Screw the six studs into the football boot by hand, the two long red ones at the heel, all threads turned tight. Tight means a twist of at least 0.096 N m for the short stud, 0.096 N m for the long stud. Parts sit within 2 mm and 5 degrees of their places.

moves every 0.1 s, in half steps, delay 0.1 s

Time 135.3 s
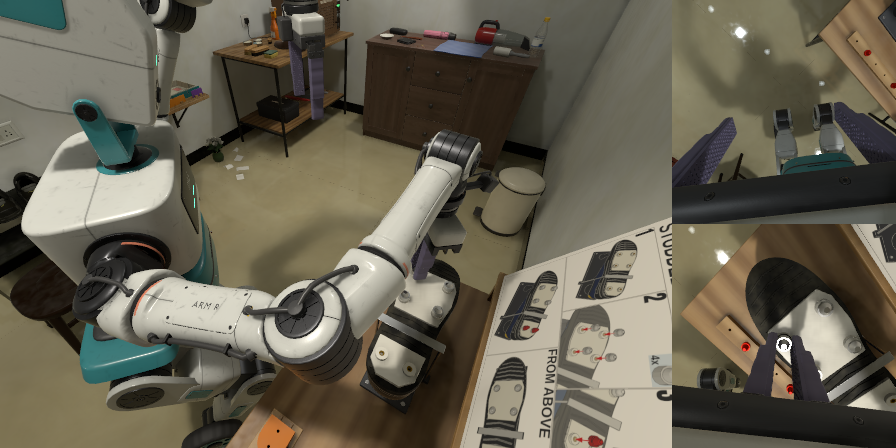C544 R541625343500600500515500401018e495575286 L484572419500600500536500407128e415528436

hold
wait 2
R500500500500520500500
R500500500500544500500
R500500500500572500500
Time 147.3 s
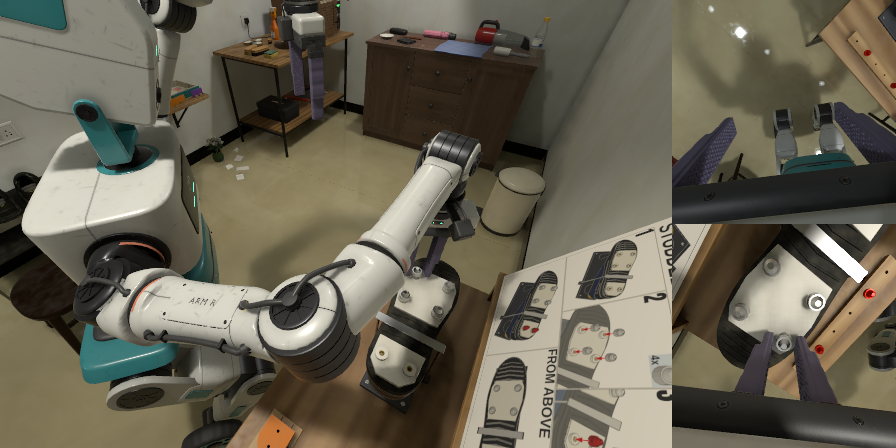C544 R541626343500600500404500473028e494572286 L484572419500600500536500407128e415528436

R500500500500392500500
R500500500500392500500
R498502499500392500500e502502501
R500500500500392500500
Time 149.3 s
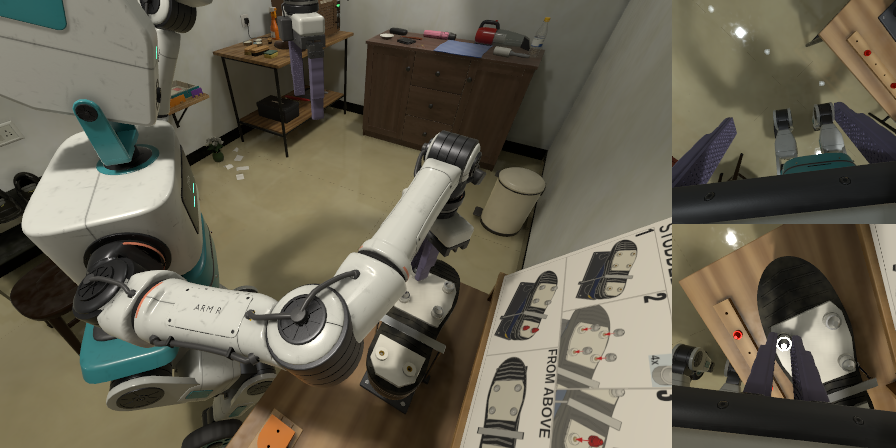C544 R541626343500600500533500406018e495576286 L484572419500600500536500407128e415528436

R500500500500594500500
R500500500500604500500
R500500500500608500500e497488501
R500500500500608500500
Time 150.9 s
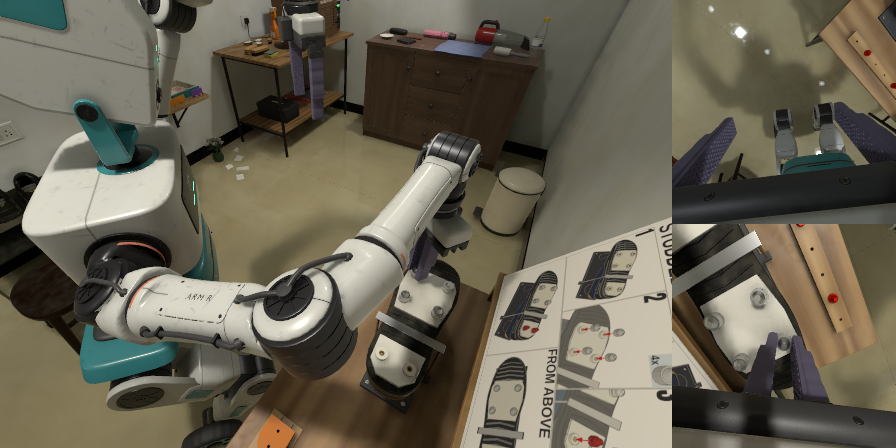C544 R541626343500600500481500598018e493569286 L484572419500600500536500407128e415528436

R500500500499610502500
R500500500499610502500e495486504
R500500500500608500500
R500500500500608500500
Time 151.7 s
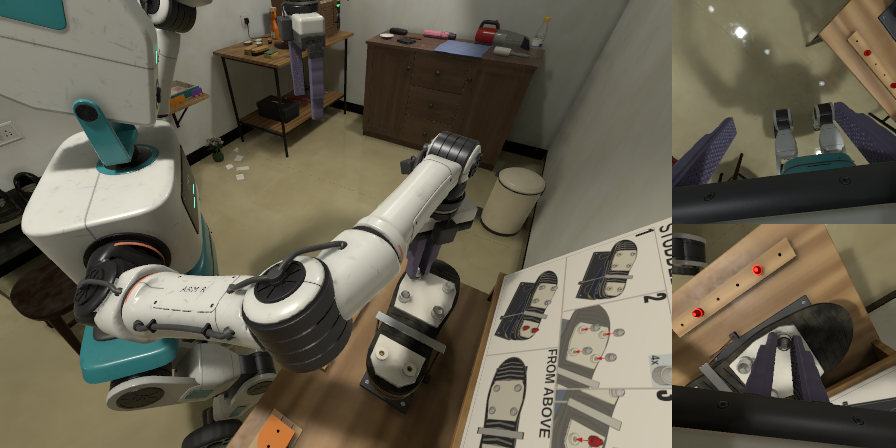C544 R541626343500600501599500512018e491564287 L484572419500600500536500407128e415528436

R500500500500548500500
R500500500500516500500
hold
R500500500499494502500
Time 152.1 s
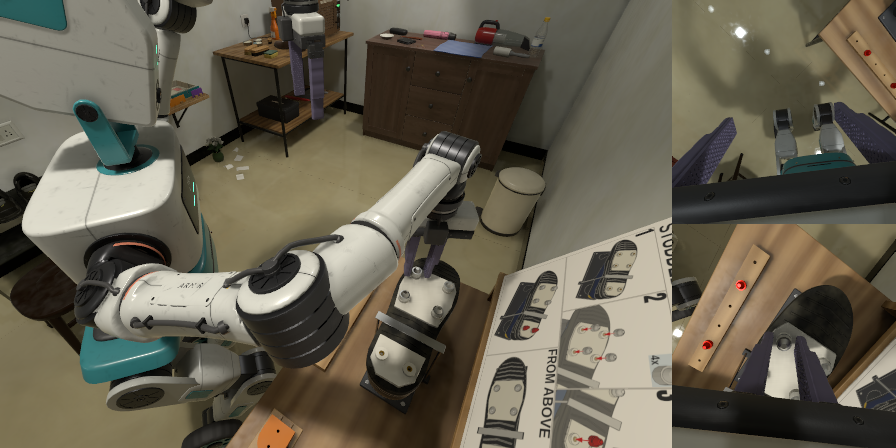C544 R541626343500600500600500491028e491564287 L484572419500600500536500407128e415528436

R500500500500464500500
R499500502500430500500
R500500500500408500500
R500500500500396500500
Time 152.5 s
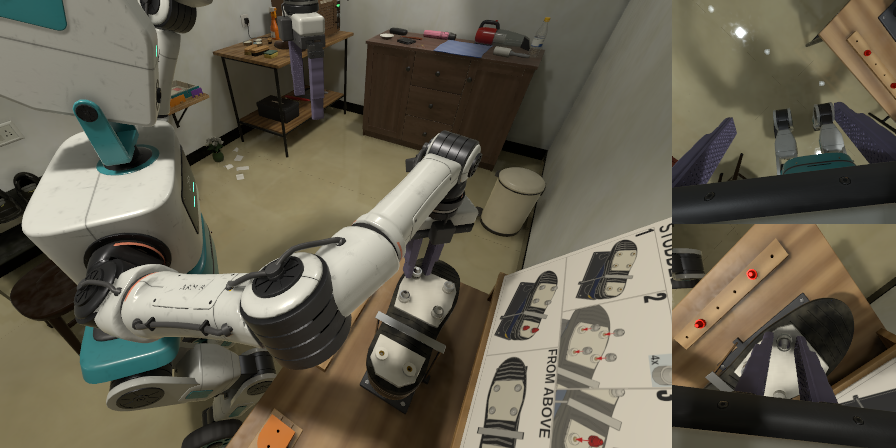C544 R541626343500600500593500536028e492565287 L484572419500600500536500407128e415528436

R500500500500392500500
R500500500501392498500
R500500500501392498500e502506496
R500500500500390500500
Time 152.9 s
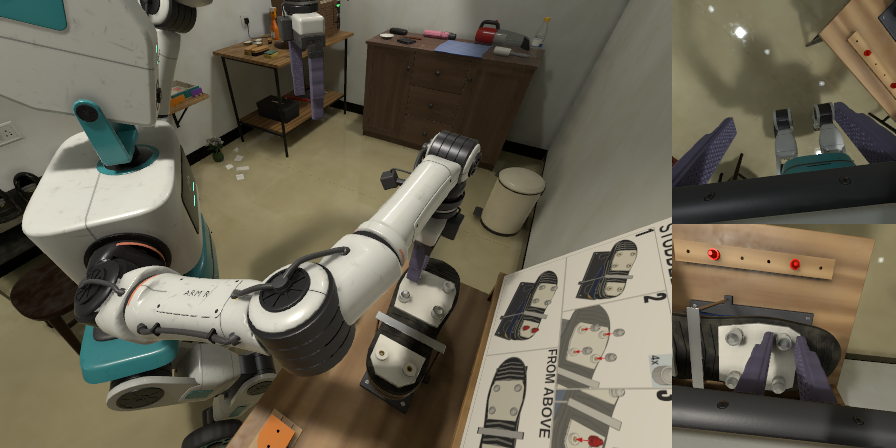C544 R541626343500600500536500593028e492568286 L484572419500600500536500407128e415528436

R500500500500392500500
R500502500500392500500
R501500498500392500500
R500498500500392500500e501504498
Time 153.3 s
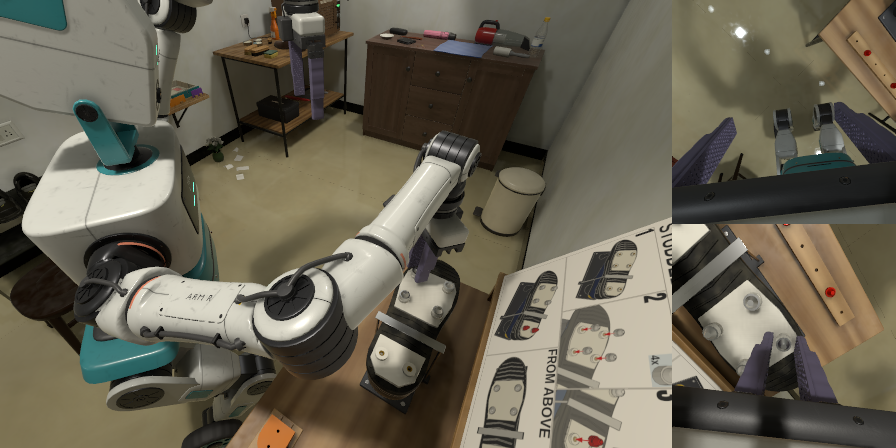C544 R541626343500600500455500589028e493570286 L484572419500600500536500407128e415528436

R500500500500392500500
R500500500500392500500
R500502500502392501500
R500500500502390501500
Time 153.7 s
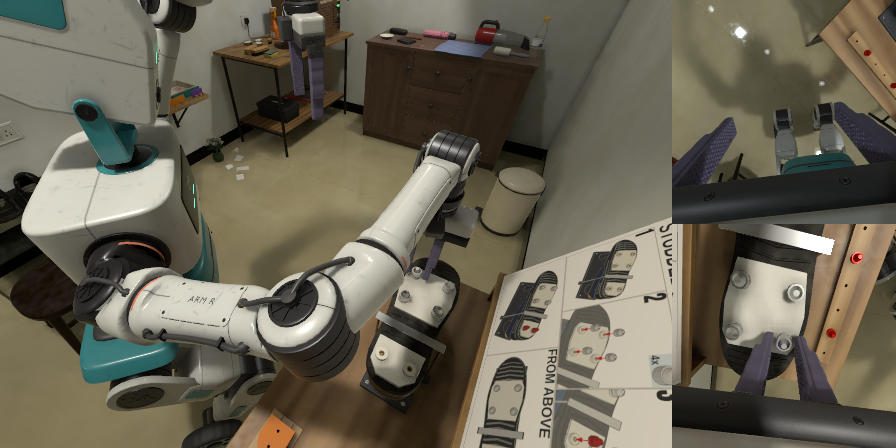C544 R541626343500600500403500526028e494572286 L484572419500600500536500407128e415528436

R500500500500390500500e500502500
R500500500500392500500
R500500500500392500500
R500500500500392500500
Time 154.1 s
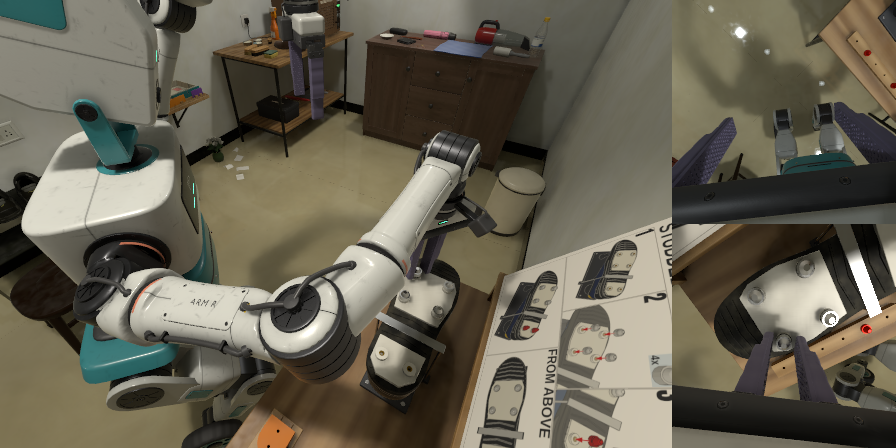C544 R541626343500600500416500446028e494573286 L484572419500600500536500407128e415528436

R500500500500392500500
R500500500500392500500
R500500500500392500500e500502500
R500500500500392500494
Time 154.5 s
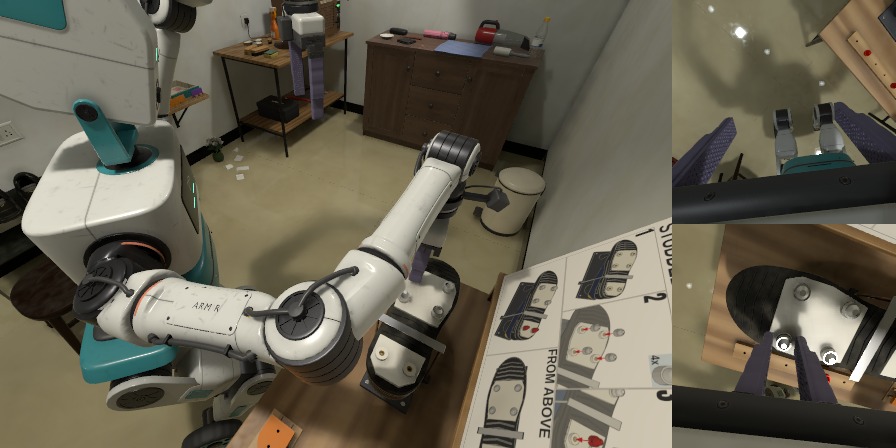C544 R541626343500600500494500400028e495575286 L484572419500600500536500407128e415528436

R500500500500402500500
R500500500500418500500
R500500500500452500500
R500500500500484500500
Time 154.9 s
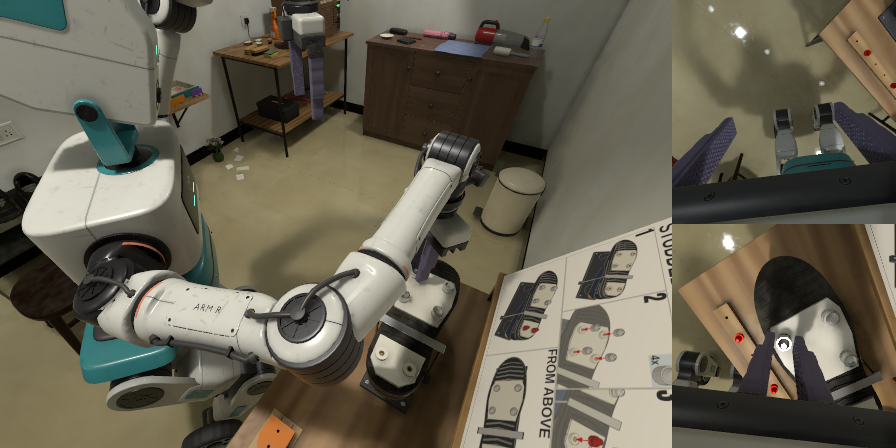C544 R541626343500600500542500409022e495576286 L484572419500600500536500407128e415528436

hold
R500500500500500500491
hold
hold
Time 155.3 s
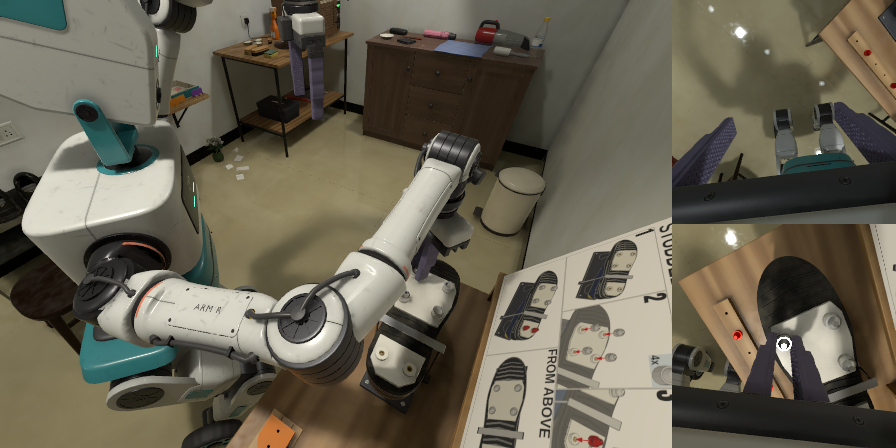C544 R541626343500600500543500410018e495576286 L484572419500600500536500407128e415528436

R500500500500502500492
R500500500500500500492
R500500500500500500500
hold
R500500500500506500500
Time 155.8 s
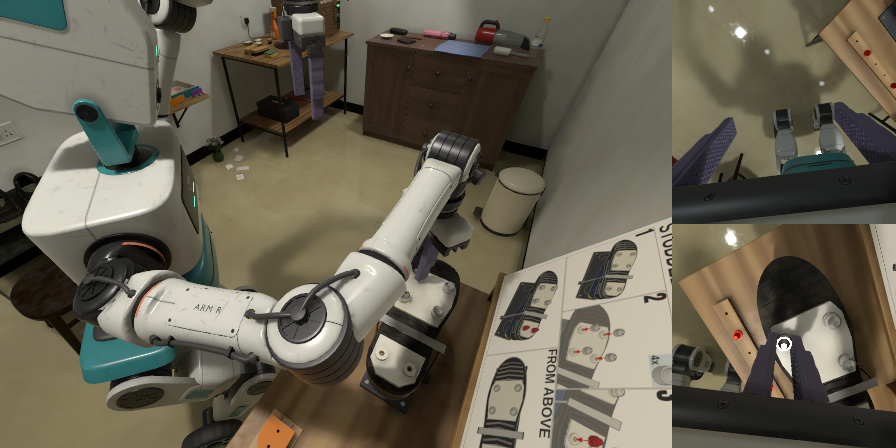C544 R541626343500600500543500410018e495576286 L484572419500600500536500407128e415528436

R500500500500536500500
R500500500500568500500
R500500500500590500500e496488498
R500500500500604500500
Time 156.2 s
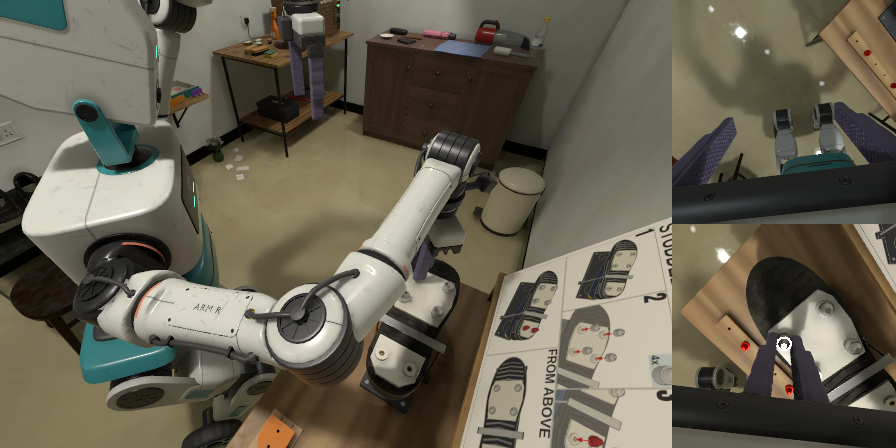C544 R541626343500600500498500400018e495575286 L484572419500600500536500407128e415528436

R500500500500608500500
R500500500500608500500
R500500500500608500500
R500500500500608500500
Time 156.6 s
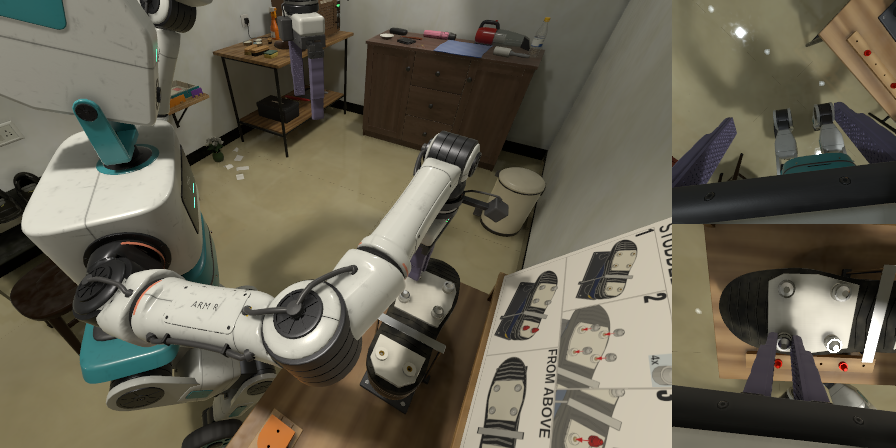C544 R541626343500600500425500434018e495574286 L484572419500600500536500407128e415528436

R500500500499608502500e496488503
R500500500499610502500
R500500500500610500500
R500500500500608500500
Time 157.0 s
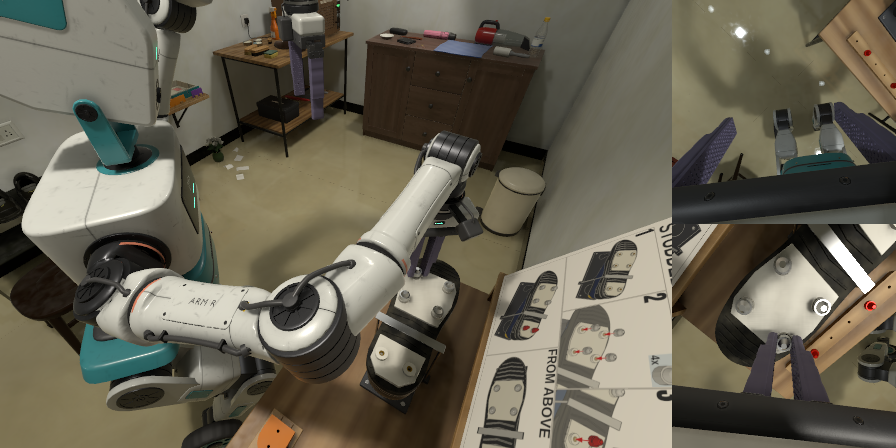C544 R541626343500600500401500512018e494572286 L484572419500600500536500407128e415528436

R500500500500608500500
R500500500500608500500e497488501
R500500500499608502500
R500500500499608502500
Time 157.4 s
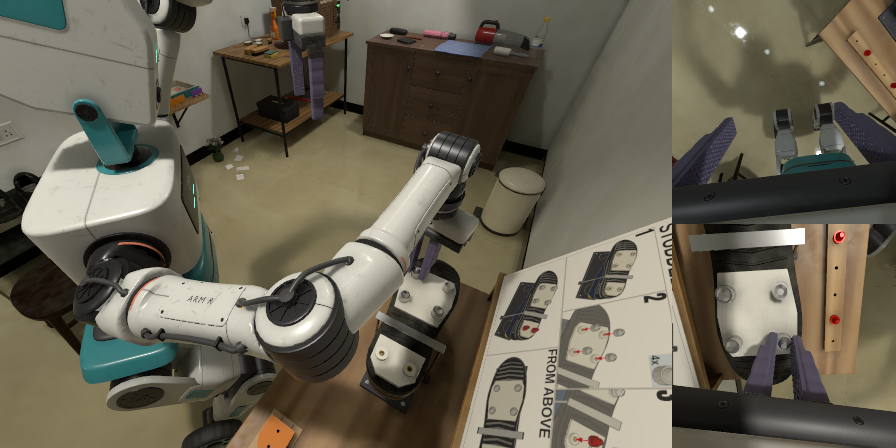C544 R541626343500600500442500582018e493570286 L484572419500600500536500407128e415527436

R500500500500610500500
R500500500500610500500
R500500500500608500500e495486502
R500500500500608500500
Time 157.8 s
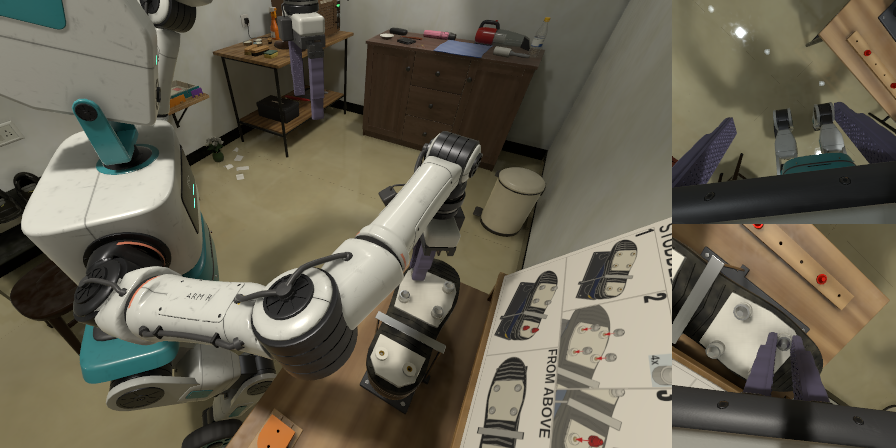C544 R541626343500600500522500597018e493568286 L484572419500600500536500407128e415528436

R500500500500608500500
R500500500499608502500
R500500500499608502500
R500500500498608499500e495484504
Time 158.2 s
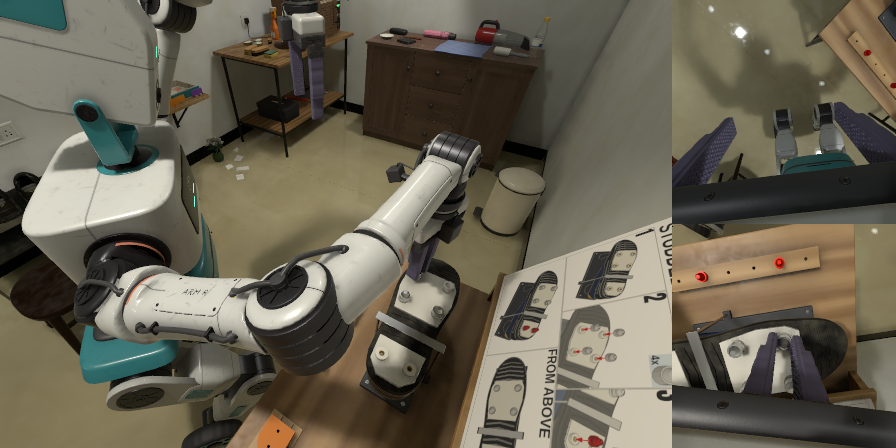C544 R541626343500600501587500549018e492566286 L484572419500600500536500407128e415528436

R500500500498598499500
R500500500499582502510
R500500500500548500500
R500500500500516500500
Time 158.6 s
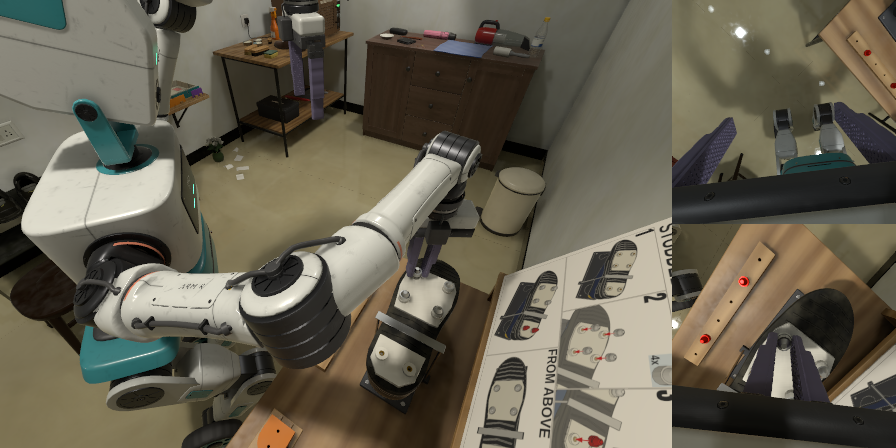C544 R541626343500600500600500492028e491564287 L484572419500600500536500407128e415528436

hold
R500500500500494500500
R500500500500464500500
R500500500500430500500
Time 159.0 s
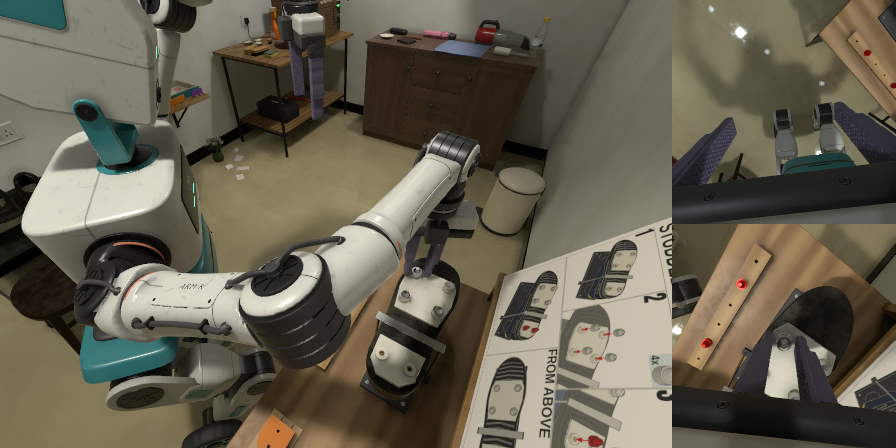C544 R541626343500600500599500510028e491565287 L484572419500600500536500407128e415528436

R500500500500408500500
R500502500500396500500
R500500500500392500500e503506499
R500500500500392500500
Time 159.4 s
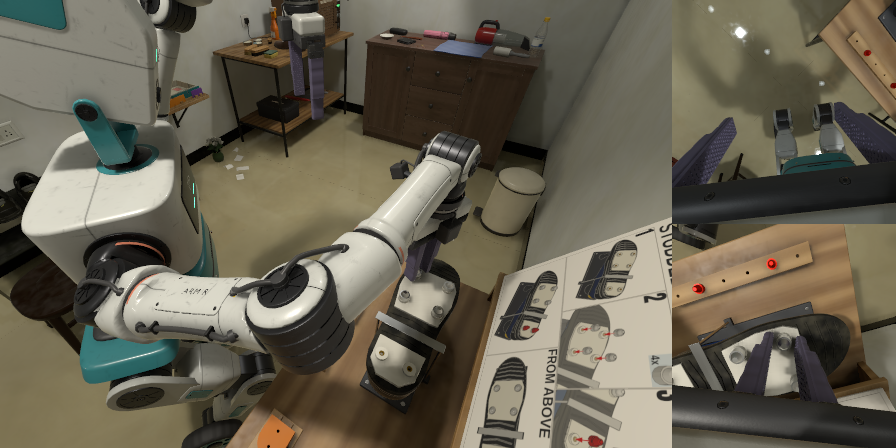C544 R541626343500600500563500578028e492567286 L484572419500600500536500407128e415527436

R500500500500392500500
R500500500500392500500
R500500500500392500500
R500500500500392500500e501506498
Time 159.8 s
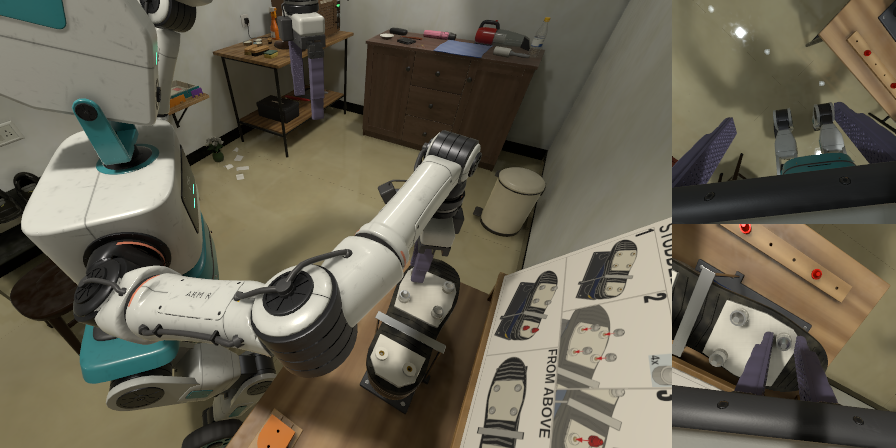C544 R541626343500600500484500599028e493569286 L484572419500600500536500407128e415527436

R500500500502392501500
R500500500502392501500
R500502500501392498500
R500500500501390498500
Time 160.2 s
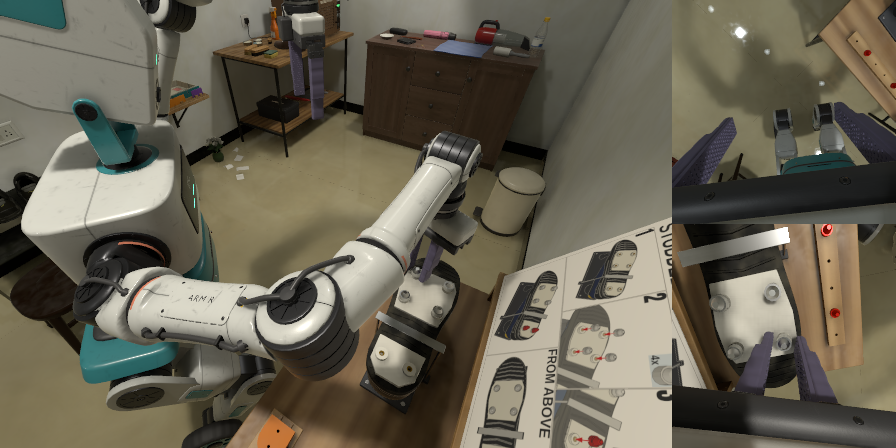C544 R541626343500600500422500563028e494571286 L484572419500600500536500407128e415527436

R500500500500390500500e502504501
R500500500500392500500
R500498500500392500500
R500500500500392500500
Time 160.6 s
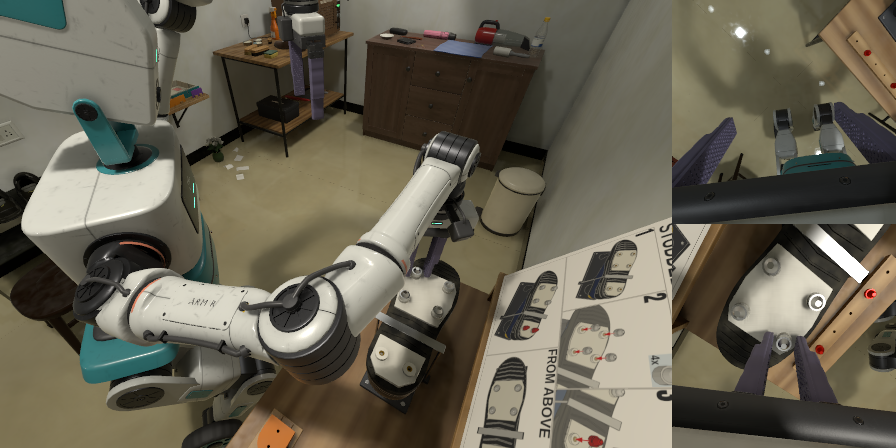C544 R541626343500600500403500474028e494573286 L484572419500600500536500407128e415527436

R500502500500392500500
R500502500500392500500e503502504
R500500500500392500500
R500498500500392500500
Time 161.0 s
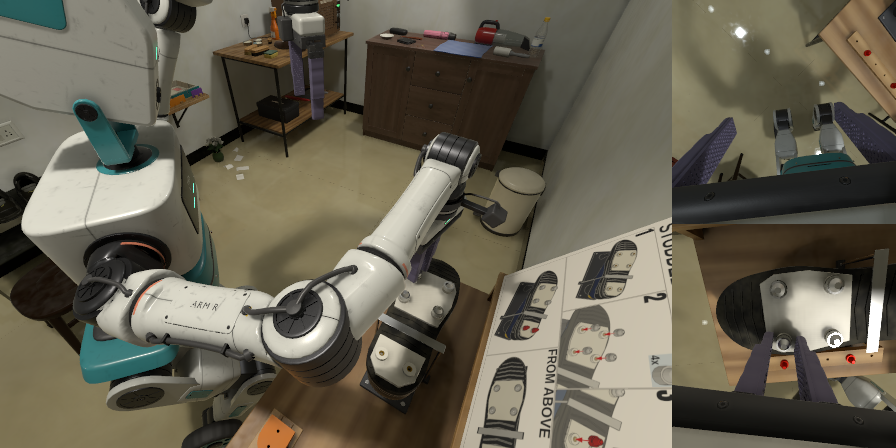C544 R541626343500600500446500416028e495574286 L484572419500600500536500407128e415528436

R500500500500390500500
R500500500500392500494
R500500500500404500500
R500500500500420500500e501498503
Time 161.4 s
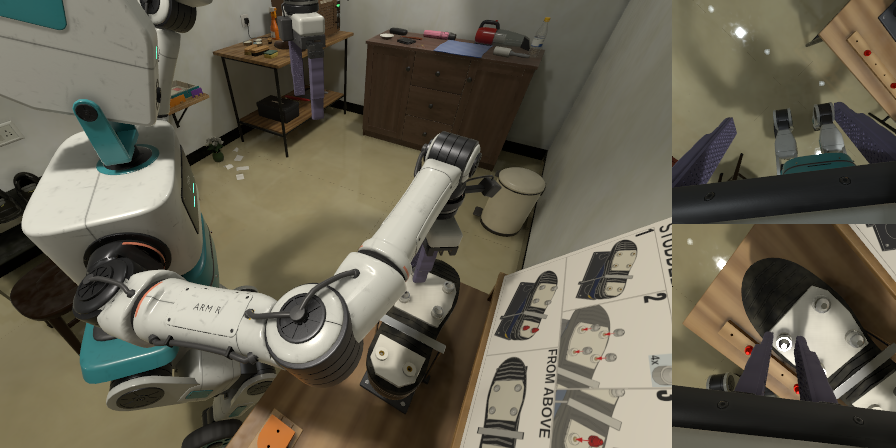C544 R541626343500600500522500403028e495576286 L484572419500600500536500407128e415528436

R500500500500452500500
hold
R500500500500498500500
R500500500500500500491
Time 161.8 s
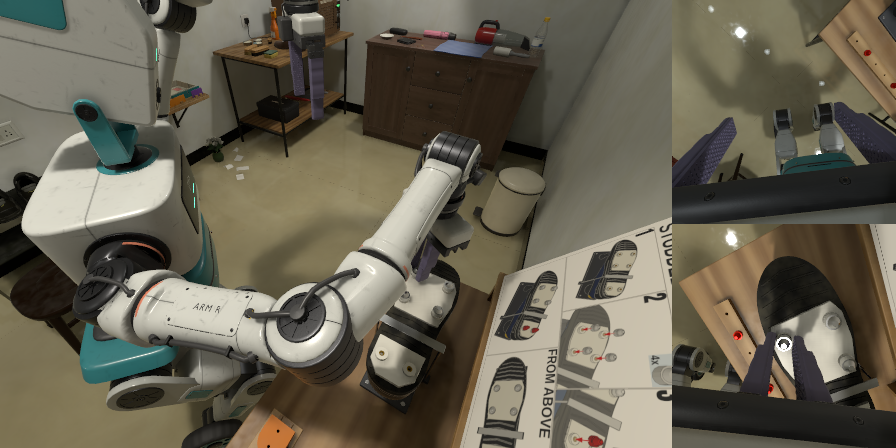C544 R541626343500600500543501410022e495576286 L484572419500600500536500407128e415528436

hold
hold
R500500500500500500492
R500500500500500500492
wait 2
R500500500500532500500
R500500500498566499500
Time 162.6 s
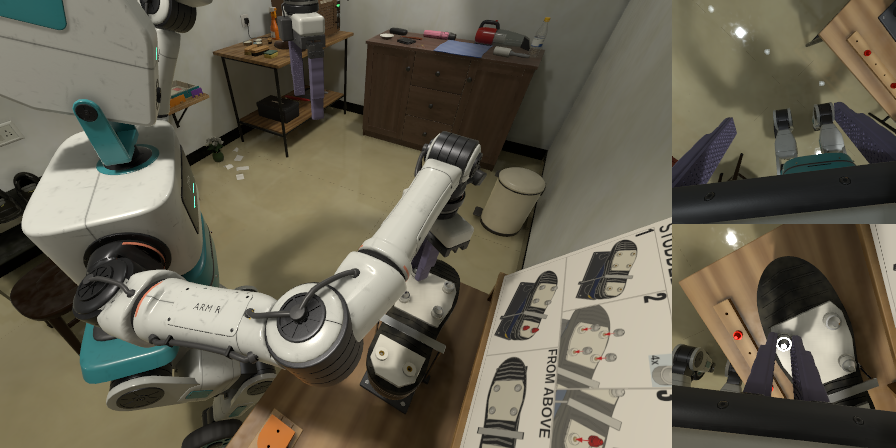C544 R541626343500600500533501406018e495576286 L484572419500600500536500407128e415528436

R500500500498588499500
R500500500500602500500
R500500500500606500500
R500500500500606500500e497488501
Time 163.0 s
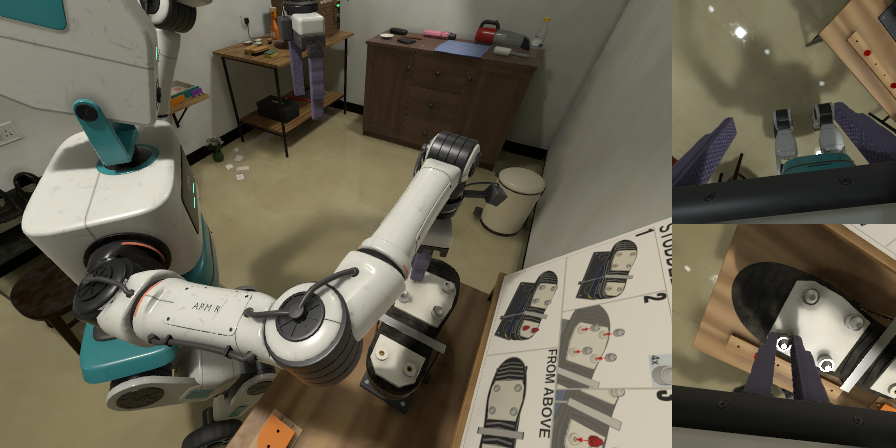C544 R541626343500600500452500412018e495575286 L484572419500600500536500407128e415528436

R500500500500608500500
R500500500500608500500
R500500500500606500500
R500500500500606500500
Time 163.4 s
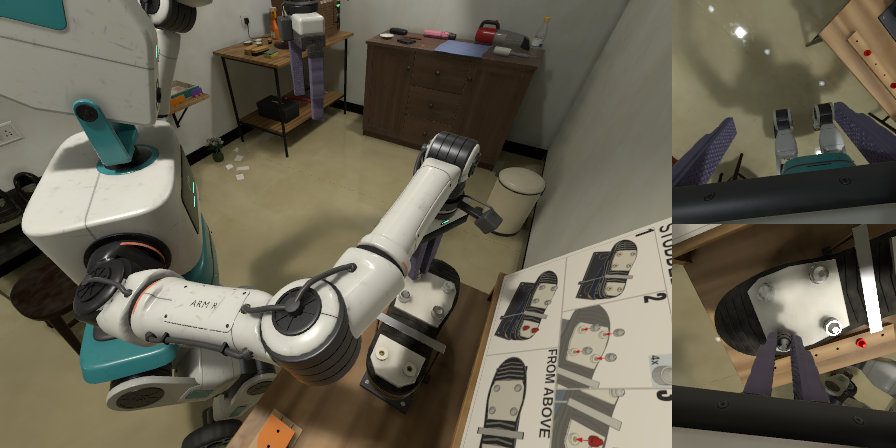C544 R541626343500600500403500476018e494573286 L484572419500600500536500407128e415528436

R500500500500608500500e497490501
R500500500500608500500
R500500500500608500500
R500500500500608500500
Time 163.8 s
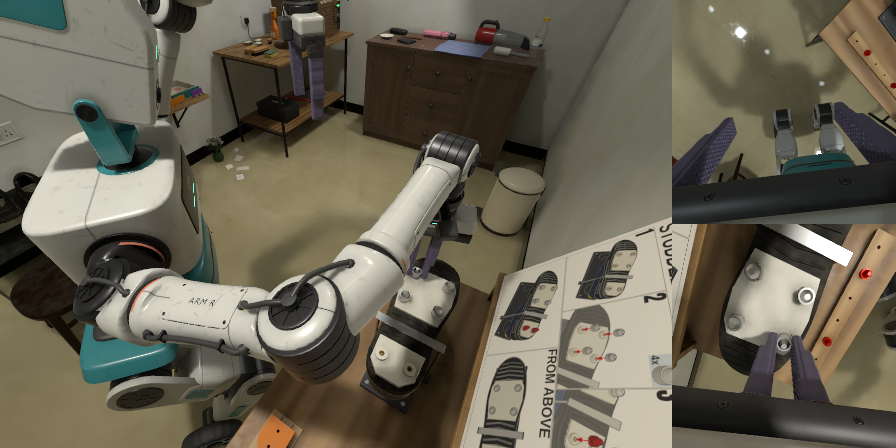C544 R541626343500600500417500556018e494572286 L484572419500600500536500407128e415528436

R500500500500608500500e497488501
R500500500500608500500
R500500500500606500500
R500500500500606500500
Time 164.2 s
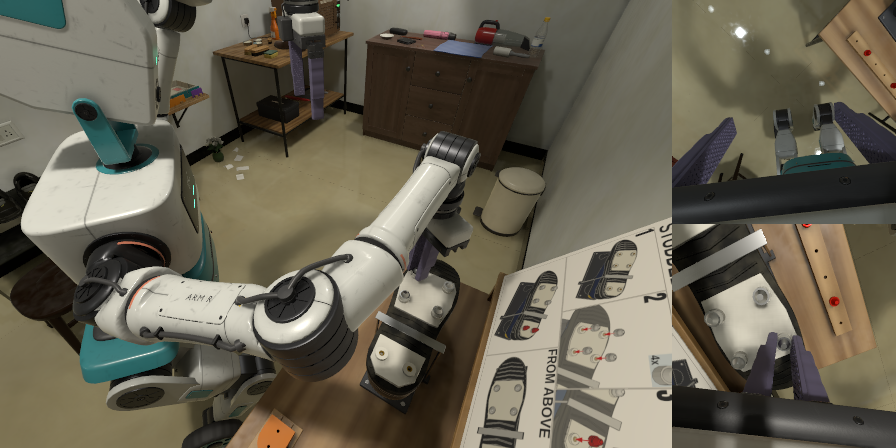C544 R541626343500600500475500597018e493570286 L484572419500600500536500407128e415527436

R500500500500608500500e496488503
R500500500500608500500
R500500500500608500500
R500500500500606500500
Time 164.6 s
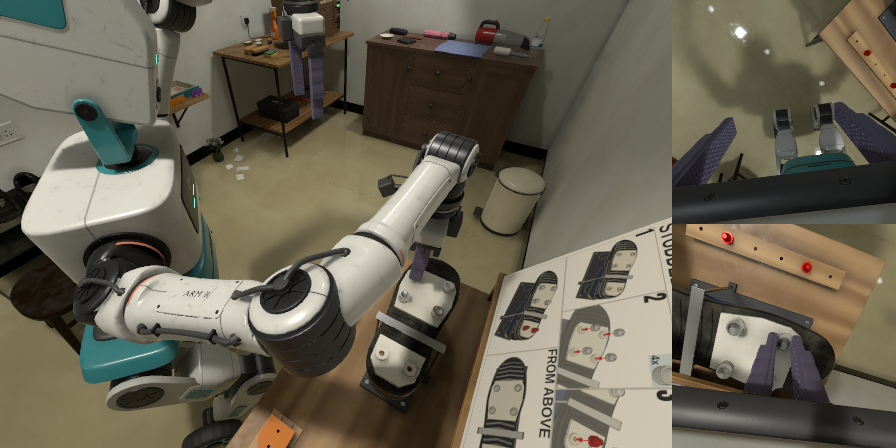C544 R541626343500600500562500578018e493568286 L484572419500600500536500407128e415527436

R500500500500600500500
R500500500500594500500e493486501
R500500500500584500500
R500500500500574500500
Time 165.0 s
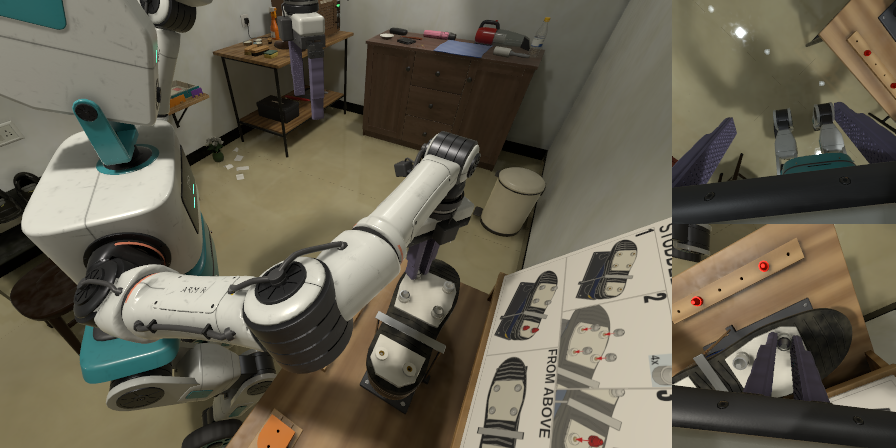C544 R541626343500600500596500529018e492565287 L484572419500600500536500407128e415528436

R500500500500564500500
R500500500500554500500
R500500500502532501500
hold
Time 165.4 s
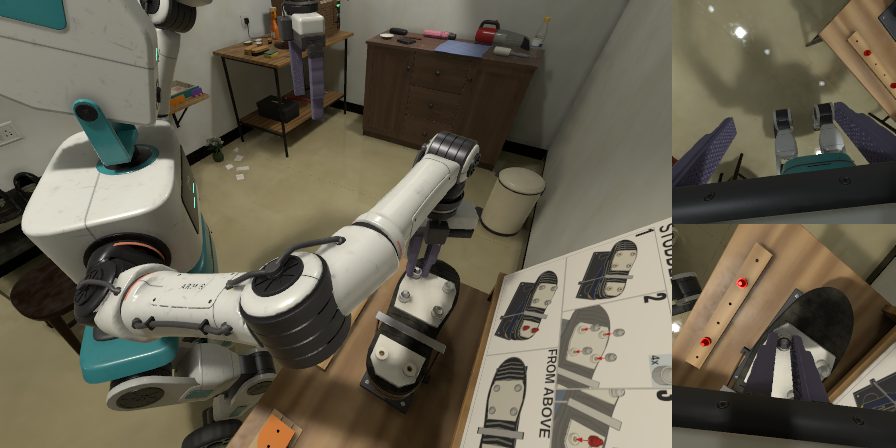C544 R541626343500600501600500490018e491564287 L484572419500600500536500407128e415528436

R500500500500502500500
hold
R500500500500500500517
hold
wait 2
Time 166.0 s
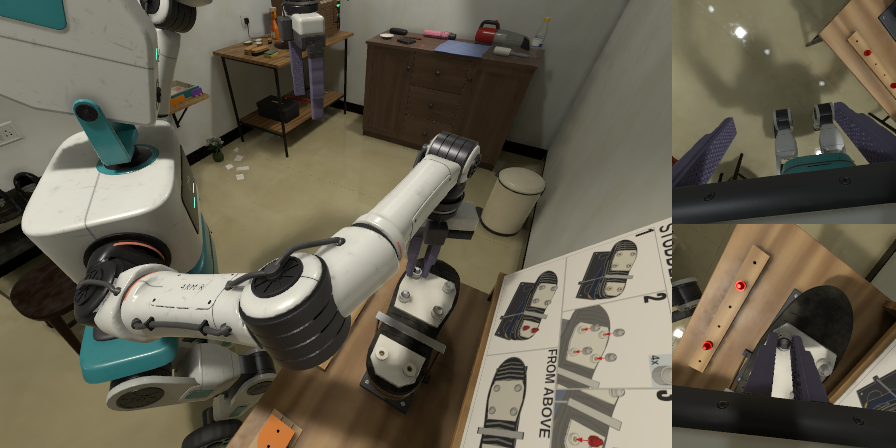C544 R541626343500600501599500490018e491564287 L484572419500600500536500407128e415528436

hold
hold
R500500500500496500500
R500496500500476500500
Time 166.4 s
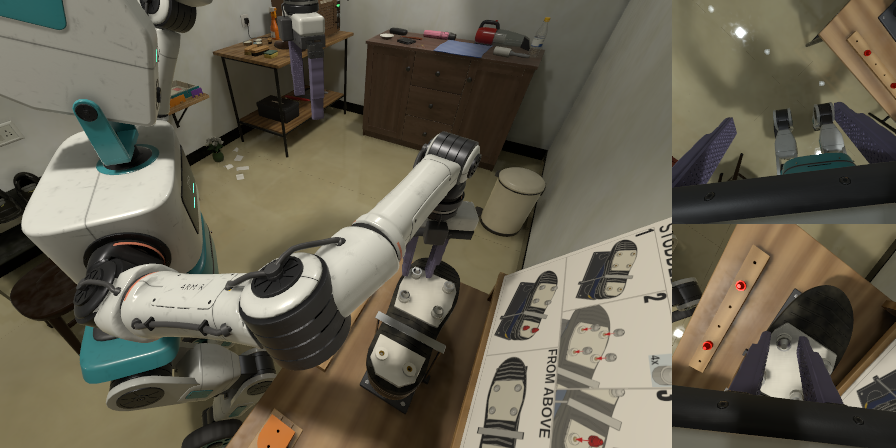C544 R541626343500600500600500491035e491564287 L484572419500600500536500407128e415528436

R500492500500452500500
R500484500500428500500
R500478500500410500500
R497470501500402500500e499494506
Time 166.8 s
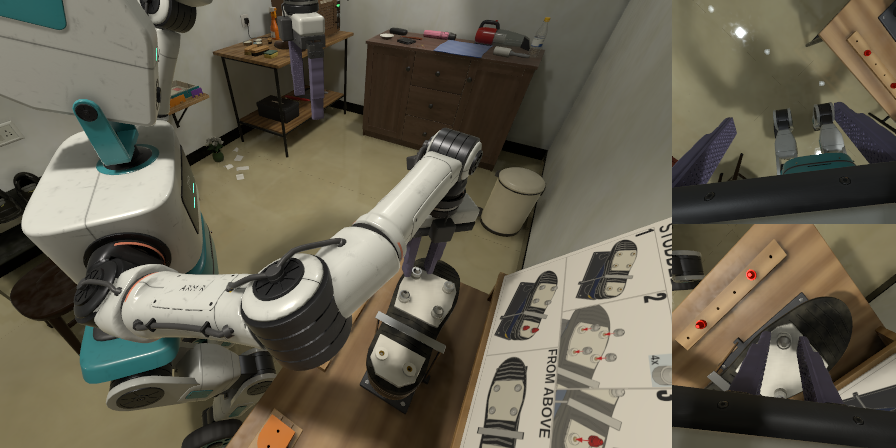C544 R541623343500600501594500533035e492565287 L484572419500600500536500407128e415528436

R496464503500400500500e498490508
R490466506500400500500e499492506
R483476511500400500500
R474484520501400498500
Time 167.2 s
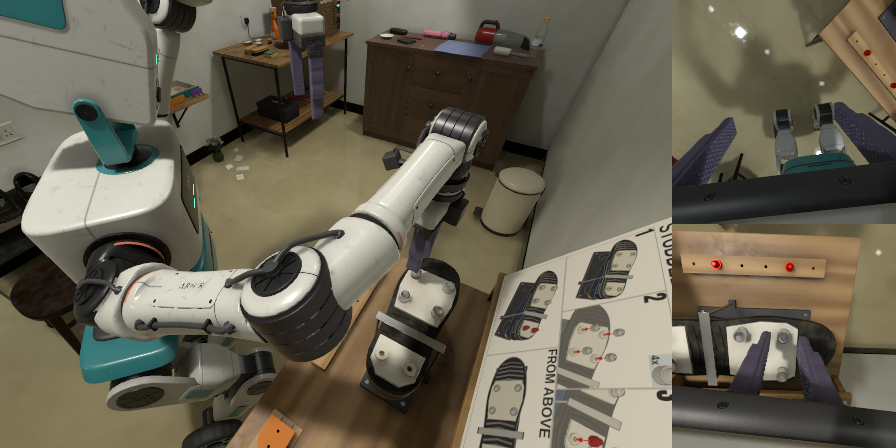C544 R539616345499600500536500593035e491564288 L484572419500600500536500407128e415527436

R466490527501402498500
R459498528500402500500
R455508531500400500500
R458518530500400500500
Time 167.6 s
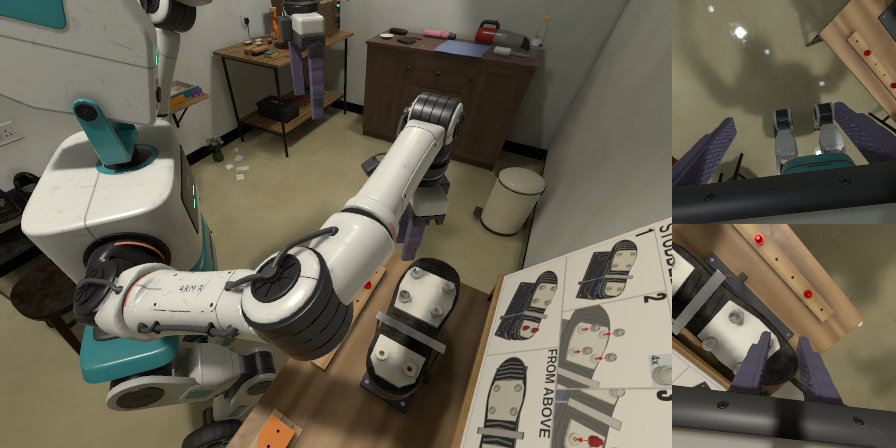C544 R530615351500600500461500592035e492565288 L484572419500600500536500407128e415527436

R461524527500402500500e505510503
R467534526501402503500e506516501
R471542521501402503500e509522500
R478548516500400500500
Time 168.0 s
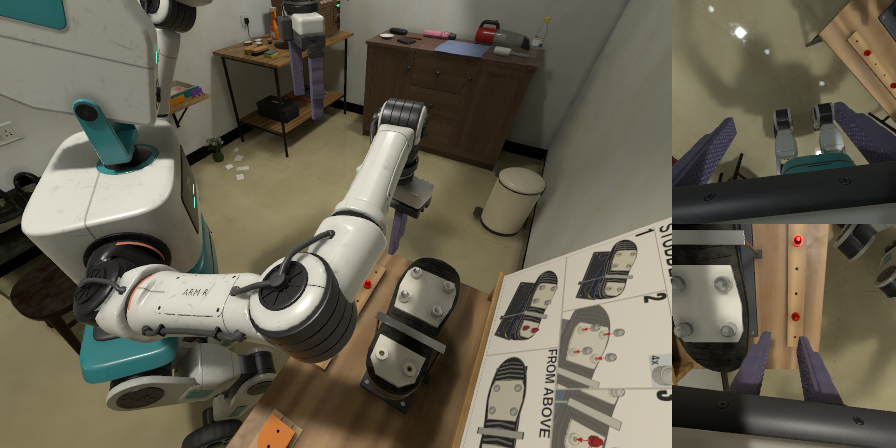C544 R523621356500600500412500548035e494569289 L484572419500600500536500407128e415527436

R485552512502400501500
R489554508502402501500
R493554505500402500500
R495556502500400500500e506528496
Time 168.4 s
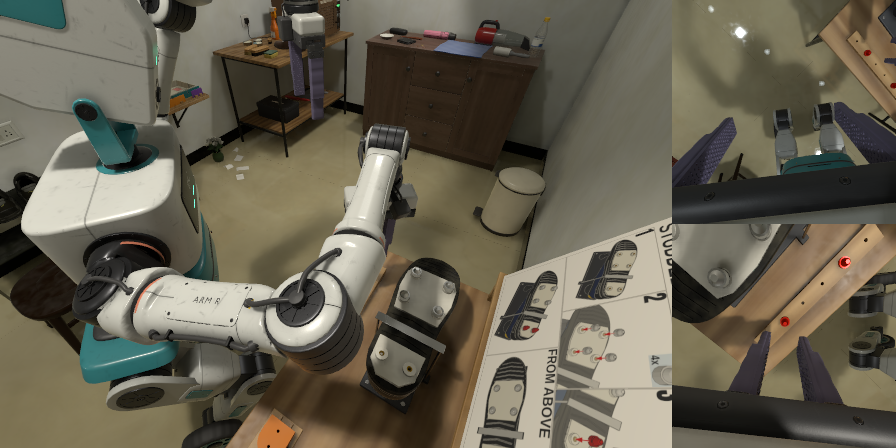C544 R520633358500600500404500473035e496576288 L484572419500600500536500407128e415527436

R499554502502404501500e505526496
R500550500500420500500
R498544499500440500500
R500534500500468500500
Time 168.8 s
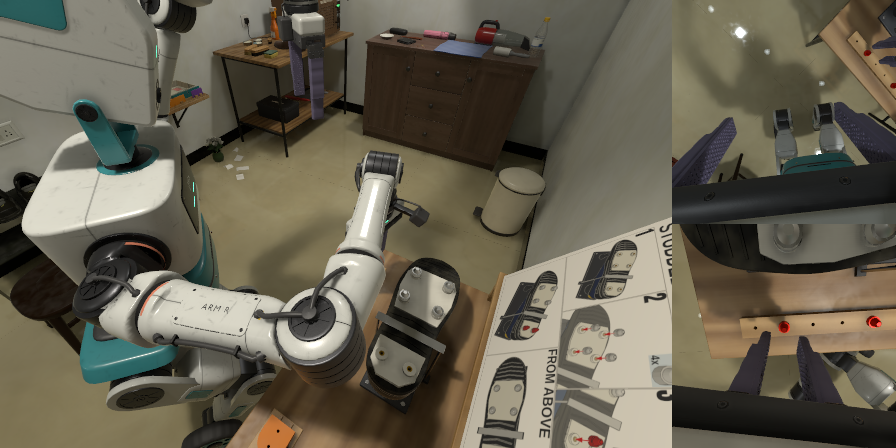C544 R519646359500600500445500417035e497582287 L484572419500600500536500407128e415528436

R500526500
R500520500
R501512498500500500500
R500504500
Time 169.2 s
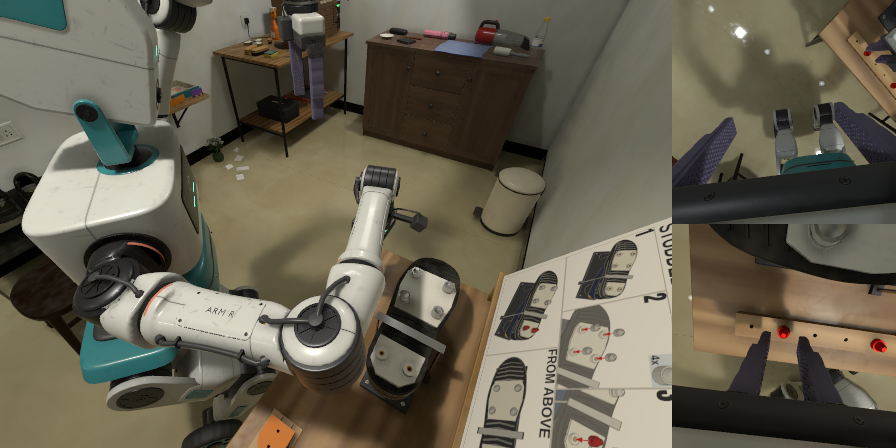C544 R519650359500600500448500414035e497584287 L484572419500600500536500407128e415528436

hold
hold
hold
R500504500
R500512500
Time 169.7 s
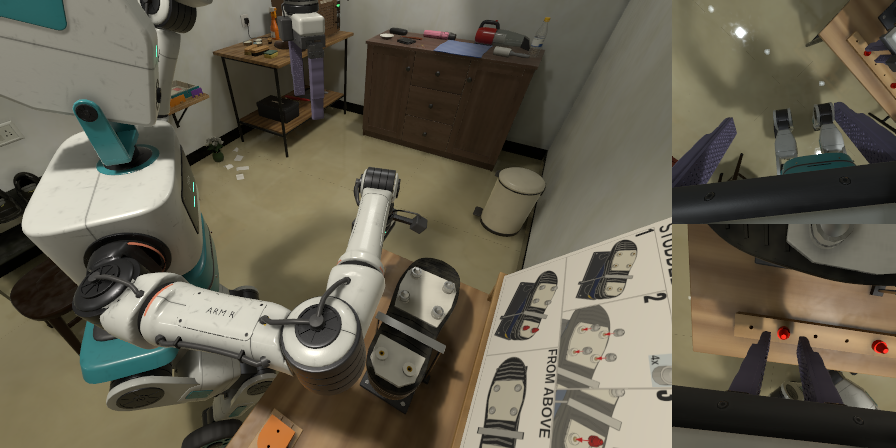C544 R519651359500600500448500414035e497584287 L484572419500600500536500407128e415528436

R500522500
R501530498
R503532499
R500532500
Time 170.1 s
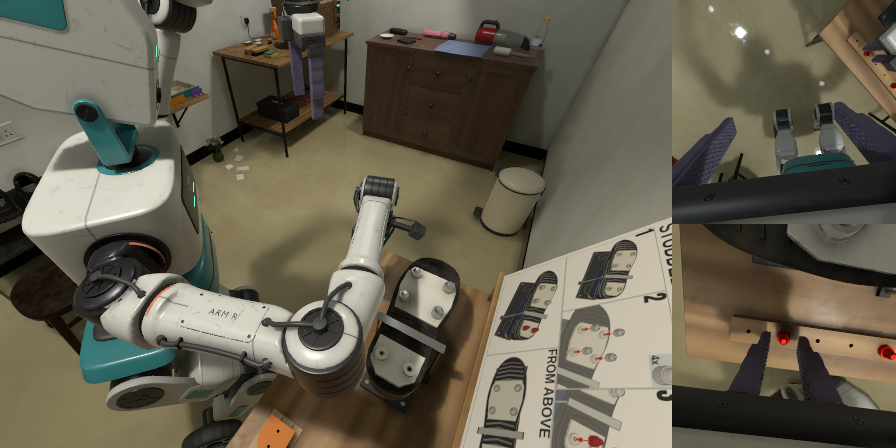C544 R520657359500600500448500414035e498587287 L484572419500600500536500407128e415528436

R500524500
R500514500500500500478
hold
R500502500
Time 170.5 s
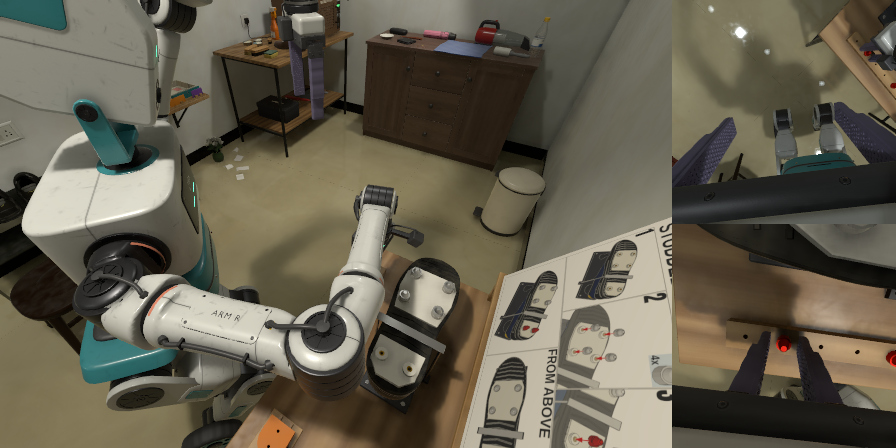C544 R519660359500600500448500414035e498589287 L484572419500600500536500407128e415528436

hold
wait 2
R500498500500500500492
R500488500
R500474500
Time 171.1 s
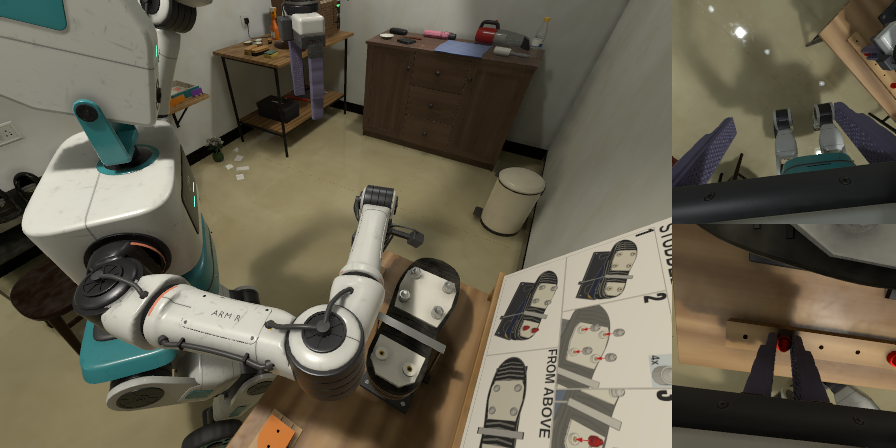C544 R519660359500600500448500414018e498588287 L484572419500600500536500407128e415528436

R500450500
R500426500e496466500
R499410502500496500500e494456504
R500404500500490500500
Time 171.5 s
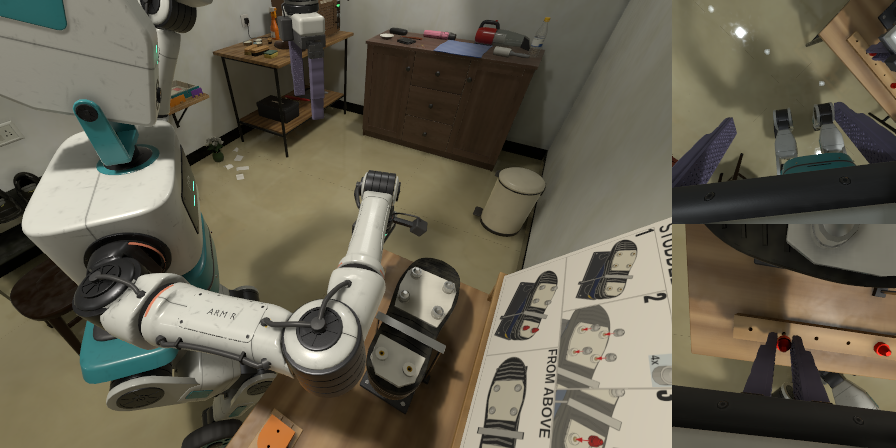C544 R519647359500600500449500414018e497581287 L484572419500600500536500407128e415528436

R501402498500484500500
R501402494500480500500
R499406479500478500500
R499414462500478500500e481458481
